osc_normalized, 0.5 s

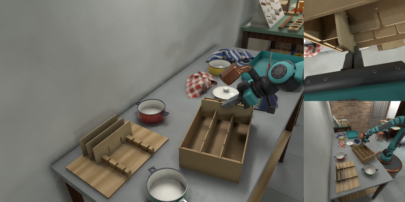R 626 -84 114, 76 9 -64, -12 99 0, 2. Camera 425 699 650, 47 -70 -54, -85 -52 -7

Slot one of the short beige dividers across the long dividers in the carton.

[-0.001, -0.001, -0.177, 0.000, 0.000, 0.000, 1.00]
